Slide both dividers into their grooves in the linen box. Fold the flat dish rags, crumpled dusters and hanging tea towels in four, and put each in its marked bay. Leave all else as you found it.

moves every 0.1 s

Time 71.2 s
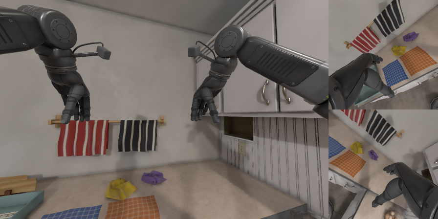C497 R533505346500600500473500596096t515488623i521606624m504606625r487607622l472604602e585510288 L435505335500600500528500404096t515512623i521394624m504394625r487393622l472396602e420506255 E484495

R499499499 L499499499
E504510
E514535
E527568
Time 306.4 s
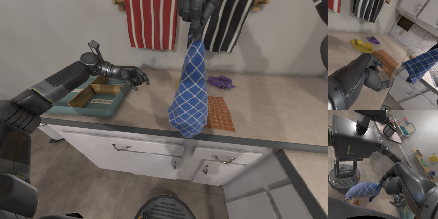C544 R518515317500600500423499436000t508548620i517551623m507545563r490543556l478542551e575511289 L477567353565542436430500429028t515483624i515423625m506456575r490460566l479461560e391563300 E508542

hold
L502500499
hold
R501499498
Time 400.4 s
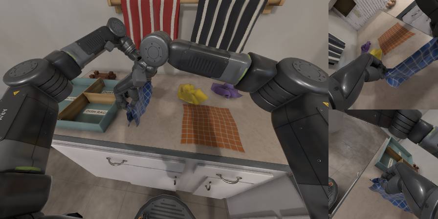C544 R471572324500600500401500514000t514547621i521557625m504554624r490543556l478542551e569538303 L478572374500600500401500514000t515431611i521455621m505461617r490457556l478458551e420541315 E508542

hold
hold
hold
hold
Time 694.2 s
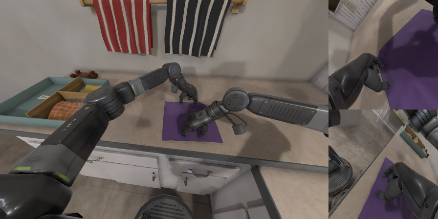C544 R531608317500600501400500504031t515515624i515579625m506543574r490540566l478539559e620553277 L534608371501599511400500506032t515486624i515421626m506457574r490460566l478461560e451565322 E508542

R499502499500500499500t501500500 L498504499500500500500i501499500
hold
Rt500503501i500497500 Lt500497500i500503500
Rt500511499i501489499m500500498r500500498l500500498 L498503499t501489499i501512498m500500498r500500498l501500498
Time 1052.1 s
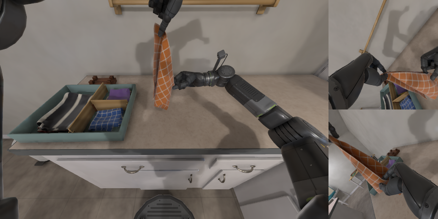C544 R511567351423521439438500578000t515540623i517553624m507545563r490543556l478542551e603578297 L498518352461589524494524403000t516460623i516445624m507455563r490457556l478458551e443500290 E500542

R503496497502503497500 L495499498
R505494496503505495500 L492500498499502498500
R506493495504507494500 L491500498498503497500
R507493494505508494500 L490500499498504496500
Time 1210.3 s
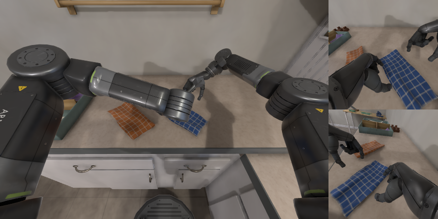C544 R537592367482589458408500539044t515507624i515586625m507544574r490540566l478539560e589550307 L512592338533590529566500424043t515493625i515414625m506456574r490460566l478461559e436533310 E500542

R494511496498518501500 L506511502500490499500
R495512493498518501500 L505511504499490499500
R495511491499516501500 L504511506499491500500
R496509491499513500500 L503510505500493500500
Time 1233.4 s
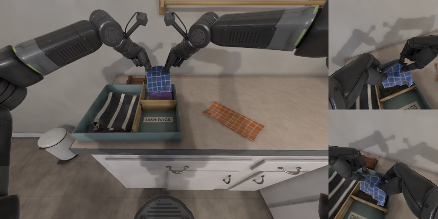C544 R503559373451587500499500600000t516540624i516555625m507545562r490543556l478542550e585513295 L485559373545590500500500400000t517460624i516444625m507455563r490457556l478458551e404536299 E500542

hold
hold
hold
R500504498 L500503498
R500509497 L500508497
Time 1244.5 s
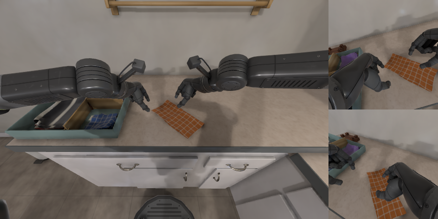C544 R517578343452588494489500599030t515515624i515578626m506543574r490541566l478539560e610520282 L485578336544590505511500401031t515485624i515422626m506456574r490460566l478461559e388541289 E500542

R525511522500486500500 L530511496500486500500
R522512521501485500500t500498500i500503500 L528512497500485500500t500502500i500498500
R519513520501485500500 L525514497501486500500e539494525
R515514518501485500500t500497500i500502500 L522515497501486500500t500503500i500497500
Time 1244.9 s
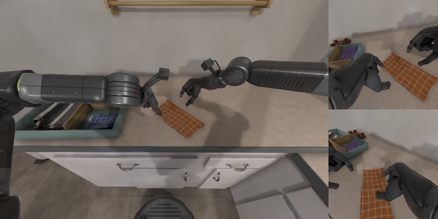C544 R525583351454587485470500595034t515514624i515581626m506543574r490541566l478539560e615530283 L495583335542590513530500405033t515486624i515420626m506456574r490460566l478461559e402539300 E500542

R511515516501486500500 L519515497500485500500
R506515514501486500500t500497500i500503500 L516515498500485500500t500503500i500497500
R502516513500485500500 L514516499500486500500
R500517512500485500500t500497500i500503500 L512518502500486500500t500503500i500497500
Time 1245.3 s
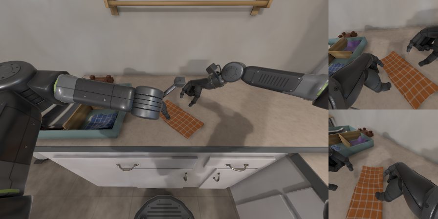C544 R528589356457587476452500588038t514511625i515583626m506543574r490541566l478539560e614540288 L502590335539590521548500412038t515489624i515417626m506456574r490460566l478461559e416540307 E500542

R499518510500485500500i500503500 L511518504499486500500
R499518508500486500500t500497500e489517513 L509518506499486500500t500503500i500497500e527509510
R499518507500487500500i500502500e491508509 L507517507500487500500e525507508
R499514505501490499500e489512511 L504515506500489500500
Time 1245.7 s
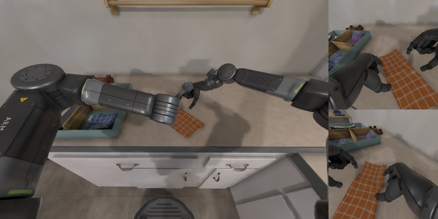C544 R528596359462587469437500577042t514508625i515586626m506543574r490541566l478539560e609547294 L505596338534590527563500423042t515492624i515414626m506456574r490460566l478461559e427543311 E500542

R499511503501493499500t500499500 L501511504500492500500t500501500
R498504501500496500500 L500505502
hold
hold
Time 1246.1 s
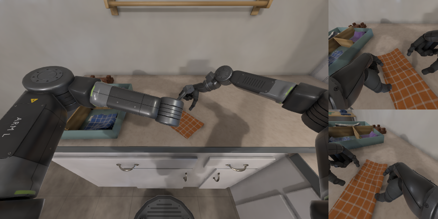C544 R528600360464587467433500574043t515507625i515586626m506543574r490541566l478539560e608551296 L505600340533590529567499426043t515493624i515414626m506456574r490460566l478461559e430545312 E500542

hold
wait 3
L498499500
R498499499
hold
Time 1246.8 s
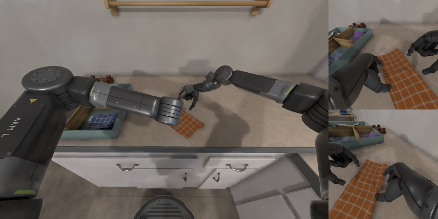C544 R528599360464587467433500574043t515507625i515586626m506543574r490541566l478539560e608551296 L505600340533590529567499426043t515493624i515414626m506456574r490460566l478461559e430545312 E500542

hold
R499499499
hold
R499501498 L500501499
R498504497 L501504500
R497508496 L503508501
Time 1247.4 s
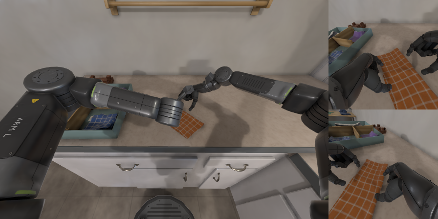C544 R528601360464587467433500574043t515507625i515586626m506543574r490541566l478539560e608552296 L506601340533590529567499426043t515493624i515414626m506456574r490460566l478461559e430545312 E500542

R495511495 L504511502
R495513494500500499500 L504512503
R495513494 L504512503
R496510495 L503509502
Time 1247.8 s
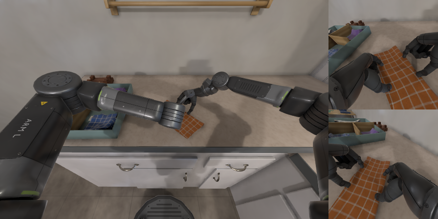C544 R526606358465588467433501574043t515507625i515586626m506543574r490541566l478539560e608554296 L508606341533590529567499426043t515493624i515414626m506456574r490460566l478461559e432548313 E500542

R497506496 L502507501
R498502498
Ri500501500
Rt501506500i501496500m500500499r500500499l501500499
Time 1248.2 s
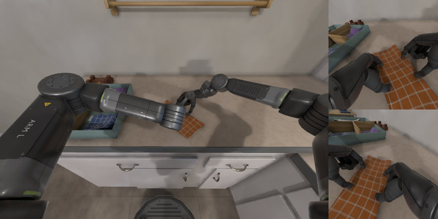C544 R526607358465588467433501574043t515507625i515587626m506543574r490541566l478539560e608554296 L508607342533590529567499426043t515493624i515414626m506456574r490460566l478461559e433550313 E500542

Rt501511500i501490500m500500497r500500497l501500497
Rt501514499i501487499
R499499499t500512499i500489499m500500497r500500497
Rm500500497r500500497l501501497
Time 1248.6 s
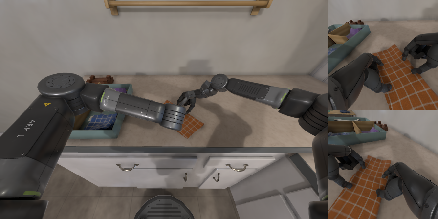C544 R526607358465588467433501574022t515522624i516573625m506543571r490540562l479539557e608554296 L508607342533590529567499426043t515493624i515414626m506456574r490460566l478461559e433550313 E500542

R498501498m500500497 L500500499
R498502498m500500497r500500497 L500502500
R497503497i500499500m500500497r500501498l500501499 L500503500
R497502498m500500499r500501500 L500503500
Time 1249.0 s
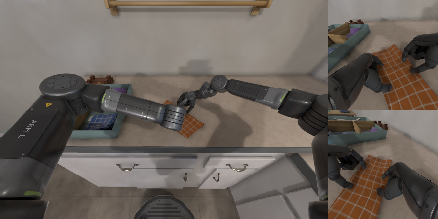C544 R525608357465588467433501574019t515524624i515572625m506544568r490541560l479540554e608555296 L509608342533590529567499426043t515493624i515414626m506456574r490460566l478461559e433550313 E500542

R497502497m500500501r500500502l500500501 L500502500
R498502498m500500503l500499502 L501502500
R498502498m500500503r500500503l500499503 L501502500
R498502498i500501500m500500503r500500502 L501502500
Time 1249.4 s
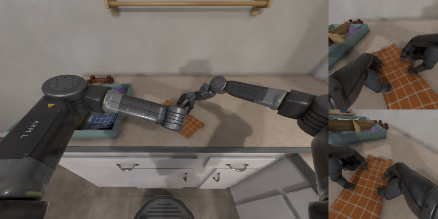C544 R525610357465588467433501574018t515524624i516571625m506543570r490541562l479540556e608555296 L509609342533590529567499426043t515493624i515414626m506456574r490460566l478461559e434551313 E500542

R498503497r500500502 L500502500t500498500
Rl500500501 L500503500t501493500i501505500m500500498r500500499l501500499
R498503498t500499501m500500501 Lt501488500i501510500m500500497r500500497l501500497
Rr500500501 Lt500488500i500511500m500500497
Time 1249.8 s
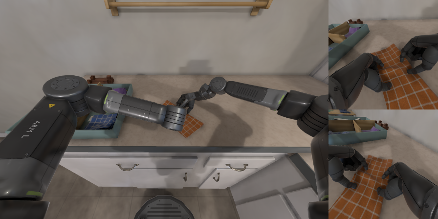C544 R525610357464588468433500574018t516524624i516571625m506543572r490541564l478539557e608556297 L509610343533590529567500426035t516487625i516418626m506456572r490460564l479461558e434552314 E500542

Rm500500501 Li500508499m500500497r500500497
Rl501500501 Lt499495499i500506499m500500497r500500497l500500498
Lm500500497l500500498
Lm500500497r500499497
Lt498499500i499501500r499499499l500499499
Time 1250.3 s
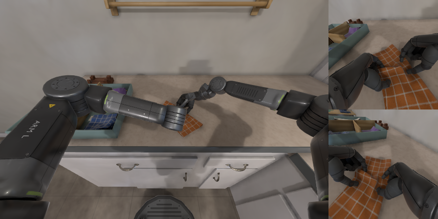C544 R525610357464588467433501574018t516524624i516571625m506543572r490541564l479539558e607556297 L510610343533590529567500426026t517481624i516424625m506456569r490460561l479461555e434552314 E500542

Lm500500501r499499500l500499500
Lm500500502r500500502l500500501
Lm500500503r500500503l500501502
Rt499504499i500496500l500500499 Lt499496500i500504500m500500501r500500501
Rt499508498i500492499m500500497r500500497l500500497 Ll501500500
Rt500514496i501486497 Lt499490499i500510499m500500499r500500499
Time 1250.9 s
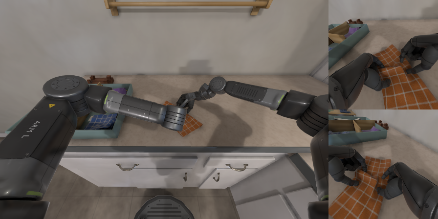C544 R524610357464588467433500574014t516527624i516568625m506543572r490541564l479539557e607556297 L510610343533590529567500426023t517479624i516426625m506456570r490459562l478461556e434552314 E500542

Rt501518495i502482495m500500497 L499503499t499483497i501517497m500500497r500499497l501499498
R499503498t501515496i502485496m500500497r500500497l500501498 Lt500480495i502519495l500499498
Rt500509498i501492498m500500497l501501498 Li502514496m500500497l500499498
R499501498t499503500i500498500m500500497r500500497l501501498 Lt499495499i500504499m500500497r500499497l500499498
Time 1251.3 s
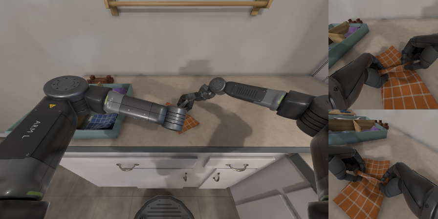C544 R524610357464588467433501574000t517539621i517555622m506543567r490541560l479540554e607556297 L509610343533590529567499426000t517461620i517443621m506456567r490458559l479459554e434552314 E500542

R498502498t499500501i499500501m500500497r500501497l500501498 Lt498503502i499498502m500500497l500499498
Rt499498501i499502501l500500498 L500501499t498505502i499496502m500499498l500499498
R498503498t499497502i499503502m500501498l499501498 L500502499t498505502i499496502
Rt499496502i499504502m500501500r499501500l500501500 Lt498505502m500500501r500500501l500501501
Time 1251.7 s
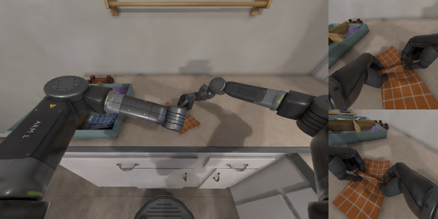C544 R524610357464588468433500574000t517539622i517556623m506544564r490542557l478541552e608556297 L510610343533590529567500426000t517463622i516441623m506455564r490457557l478458552e435552314 E500542

Ri499504502m500501501r499500501l500500501 Li499496502m500500502l501500501
Rt499495501i499505501m500500502r500500502l501499502 Lt498506502i499496502r500501502l501500501
Rt499493502i499507502m500498504r500499504l501498503 Lt498508502i499493502m500500502l500500502
Rt498490502i498508502m500499507l501498506 Lt498511502i499491502m500501507r500503504l501503504
Ri498508502m500500505l500499505 Lt498511502m500500505r500501503l500501503
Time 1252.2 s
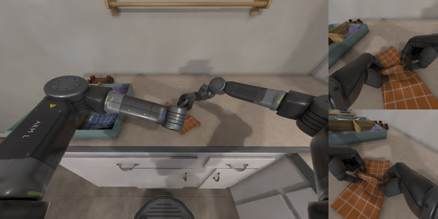C544 R524610357464588468433500574001t517535623i516559624m506543570r490541561l479539557e607556297 L510610344533590529567500426006t517468623i516438624m506457569r490460561l479460555e435552314 E500542

Rt498490502i499509502m500500503r500500502 Lt498511501i499491501m500500503
R500504498500499499500t498491502i499509502m500500502r500500502l500500502 Lt497509501i498491501m500500502r500500502l500500502
Rt497491502i498510502m500500502r500500502 Lt497509501i498491501m500501503
Rt497493501i498507501m500500502r500500502 Lt497504501i498494501m500500504r500500504l500501503
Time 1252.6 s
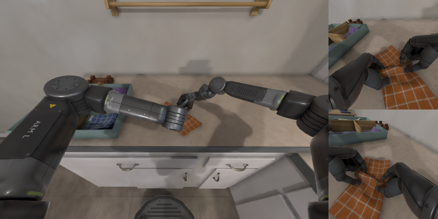C544 R524610357465588468433500574009t517530624i516564625m506543573r490541564l479539559e608556297 L510610344533590530567500426015t517475624i515433625m506457573r490460563l479461558e435552314 E500542

Rt496494501i498506501m500501502r500500502 L498504499t498497500i500501500m500500502
R500505499 Lt499487498i501511498m500499498r500499500l500500499
Rt498501500i500501500 Lt500479494i502518495m500500497r500500497
Rt499508498i501494499m500500499r500500499l500500499 L499503500t500480494i502518494m500500497l501499497
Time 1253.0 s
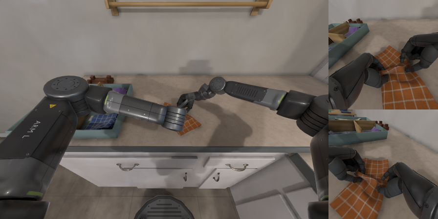C544 R524610357465588468433500574011t517529625i515565625m506544574r490541565l479539559e608556297 L510610343533590529567499426000t518462621i516444622m506456571r490459563l478461557e435552314 E500542

R500504499t500513496i502489497m500500497r500500497l501500497 L499502500t499489497i501509497m500500497r500500497l501499497
Rt500516495i502486496 Lt498498500i500502500m500500497r500500497
Rt500510497i501491497m500500497r500500497 L500502500t498501501i500499501m500500497l500499498
Rt499504499i500498499m500500497r500500497l501500497 Lt498502501i500498501m500500497r500500497l500500498
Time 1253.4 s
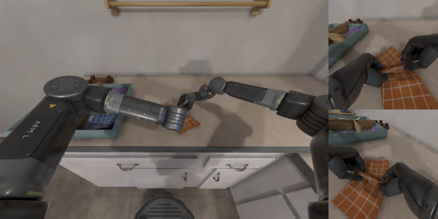C544 R524610357465588467432500574000t517539622i517555623m507544571r490541562l479539557e608556297 L510610343533590529567499426000t517461622i516443623m507456568r490459560l479460554e435552314 E500542

R499502498t499502500i499500500m500500497 Lt498503501i499498501m500500497l500500498
R499503498t498500501i499501501m500500497r500500497 L499503499t498504502i499497502m500499498r499499499l500500499
Rt498498501i499503501m500500497r500501497l500501498 Lt498505502i499496502m500500501l500500501
Rt499498501i500502501m500500497r500501498 Lr500500501
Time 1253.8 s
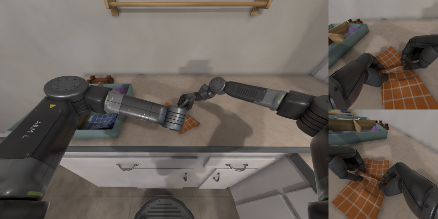C544 R524610357465588468433500574000t517539622i516557623m507544567r490541558l479540553e608556297 L510610344533590529567500426000t517463623i516443624m507456566r490459559l478460554e435552314 E500542

R498504498t499499501i500501501 Lr500500502
Rl500501500 Lt498506501i499495501m500499503l501501504
Rt499498501m500500501r499501501 L499503499t498507501i499494501m500499504r500500502l500501504
R499504498i499502501l500500501 Lt498508501i499494501m499499504r500500502l500500503
Rm500500503r500500502l500499502 Lt498508502i499493502r500500502l500500502
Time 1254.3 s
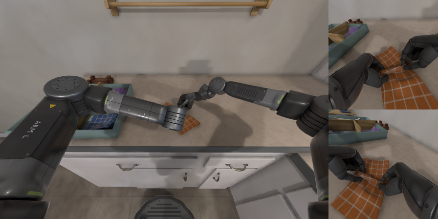C544 R524610357465588468433500574000t517539623i517556624m507544566r490542559l479541553e607556297 L510610344533590529567500426002t517466623i516441624m507455571r490459562l478461558e435552314 E500542

Rr500499503 Lt497505502m500501504r500501504l501500502
Rt499502500i500499500r500499501 Lt498499500i500499500m500501503
Rm500500499r500500499l501500499 L499504499t499489497i501509497m500501499r500501500l500500499
R499504499t499501500r500501498 Lt500482494i502516494m500500497r500500497l500500497
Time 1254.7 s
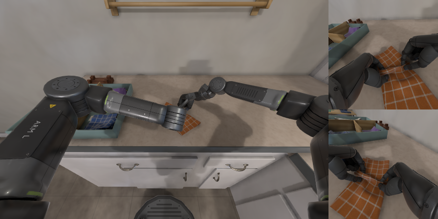C544 R524610357465588468433500574000t517539623i516556624m507544568r490541560l479540554e608556297 L510610343533590529567499426000t518462622i516443623m506456573r490460565l479461559e435552314 E500542

Rt499501500 Li502515495
Rt499506498i501494498 Lt499487495i502513495m500500497r500500497l501499497
Rt500512496i502489496m500501498r500501499l500501499 Lt499487495m500500497r500500497
Rt501517494i503485494r500501498 Lt499486495i502514495m500500497l501499498
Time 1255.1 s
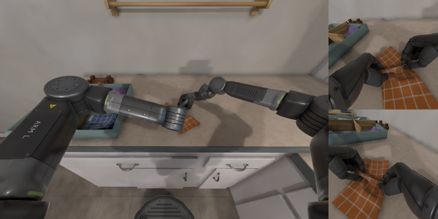C544 R524610357465588468433500574000t517539623i517555624m507544566r490542559l479541553e607556297 L510610343533590529567500426000t518461622i516444623m506456569r490460560l479460555e435552314 E500542

R499503498t500517493i502484493m500500497l500501498 L499503500m500500497r500499497l500500498
Rt500517493i502484493m500500498r500501498 Lt500485494m500500497l500500498
Rm500500498 Lt500484494i503515494m500500497r500499497l500500498
R499504499l500501499 Lm500500497l500499498
Lm500500497r500499498
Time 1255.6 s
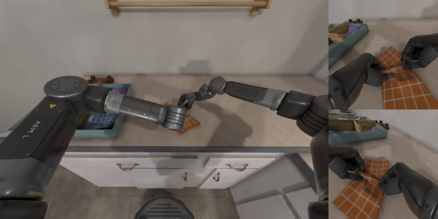C544 R524610357465588468433500574000t517540623i516555624m507545563r490543557l478541552e608556297 L510610344533590529567500426000t518461623i517445624m506456565r490459557l479459552e435552314 E500542

Rr499500499 Lm500499498
Lr499498499l500499499
Lm500499499
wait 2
R499498499 L499498499
R499492499 L499491499
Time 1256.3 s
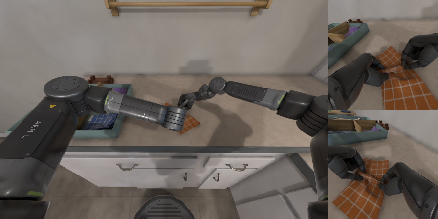C544 R524610357465588467432501574000t517540623i516555624m507545563r489543556l478542551e608556297 L510610343533590529567499426000t518461623i518445624m506455563r490457556l478458551e435552314 E500542

R499483499t501517493 L500482499t499484494
R499475499500500501500t500511496i502490496m500501499 L499474499i501516493
R499470498t499506498i501495498 L499470498
R499468498 L498469498i503516493
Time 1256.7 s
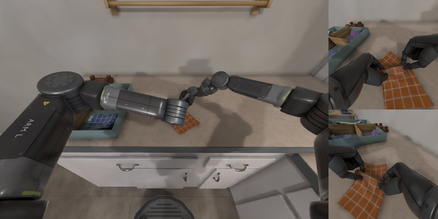C544 R524602356464587467432500574000t517540623i516555624m507545563r489543556l478542551e608553296 L510602343533590529567499426000t517460623i516444624m507455562r490457556l478458551e434548313 E500542

R499467499500501500500e500494500 L498468499e497481497
R498468500500503500500e500483499 L496469500500501500500e495480496
R497468500500505500500e499478497 L494467503500504500500
R495466500500507500500e499474496 L491466504500507500500
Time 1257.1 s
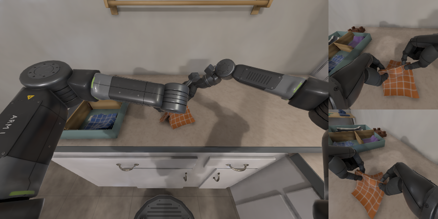C544 R524590357463587468435500576000t516540623i516556624m507546562r489543556l478542551e608546295 L509590343533590528566499425000t518460623i517444624m507455562r490457556l478458551e431541311 E500542

R493468499500509500500 L489467506501510500500
R492469499500511500500 L487469507500511500500
R493472500500511500500 L487472508500511500500
R492475500500511500500 L487475508500511500500
